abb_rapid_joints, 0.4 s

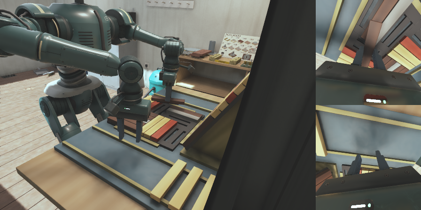R joints 98 44 -110 90 -83 76 -68, 506 -239 85, -1 0 -100, -93 -37 1, 42. L joints 72 27 -75 98 -105 99 -90, 453 88 91, 0 0 -100, 37 -93 -1, 27. Torso joints 384. Base. Camera 827 -626 436, -46 77 -43, 84 54 6
T_ROB_R: MoveAbsJ [98.2,43.6,-110.2,89.9,-83.2,75.7,-67.6], vmax, fine, tool0;
T_ROB_R: g_MoveTo 41.9;
T_ROB_L: MoveAbsJ [72.4,27.4,-74.8,98.3,-104.5,99.1,-90.5], vmax, fine, tool0;
T_ROB_L: g_MoveTo 27.0;
Set_torso [384.0];
Set_base [0.0,0.0,0.0];

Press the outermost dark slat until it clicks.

T_ROB_R: MoveAbsJ [96.8,41.6,-109.7,77.7,-81.2,76.7,-59.8], vmax, fine, tool0;
T_ROB_L: MoveAbsJ [72.4,23.0,-77.8,102.3,-104.5,98.6,-99.3], vmax, fine, tool0;
T_ROB_L: g_MoveTo 19.1;
Set_base [-0.1,-0.1,0.0];
